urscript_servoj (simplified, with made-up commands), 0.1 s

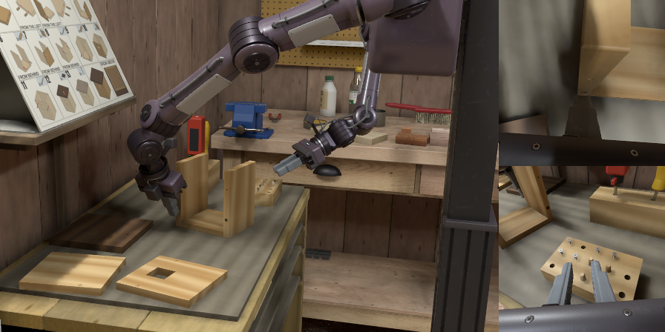R joints 39 65 -121 99 48 -2 -121, 385 -231 95, 75 47 -47, 53 -85 0, 22. L joints 69 7 -133 30 -26 51 37, 579 96 61, -14 -49 -86, -96 28 0, 0. Torso joints 919. Base. Camera 19 1569 595, 24 -94 -26, -97 -25 2
right: servoj([0.6805, 1.1395, -2.1106, 1.7339, 0.8350, -0.0358, -2.1134])
right: rq_move(204)
left: servoj([1.2093, 0.1280, -2.3271, 0.5162, -0.4494, 0.8832, 0.6447])
left: rq_move(255)
set_torso([0.919])
set_base([0.000, 0.000, 0.0000])

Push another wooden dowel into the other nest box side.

right: servoj([0.6768, 1.1080, -2.1012, 1.6963, 0.8260, -0.0336, -2.0985])
left: servoj([1.2087, 0.1269, -2.3278, 0.5142, -0.4491, 0.8847, 0.6450])
set_base([0.000, 0.000, -0.0004])
